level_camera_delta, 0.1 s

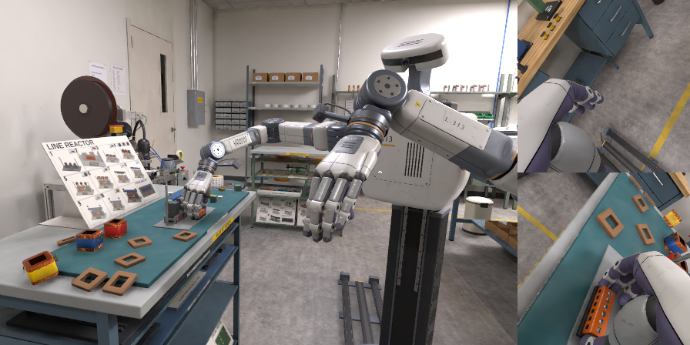R -195 329 1053, -11 99 1, -22 -2 -97, 58, tips 15 10 124, 21 83 125, 4 83 126, -12 77 122, -28 78 109. L 120 163 488, 0 100 0, 68 0 74, 96, tips 15 12 123, 21 -106 124, 4 -106 125, -13 -107 122, -28 -104 102. Base. Camera 1223, 0 18 98, 100 -2 0

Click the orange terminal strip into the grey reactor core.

R500505501500499499514t500492500i500509500m500509500r500514500l500512499 L499501500500500500500 B500500500
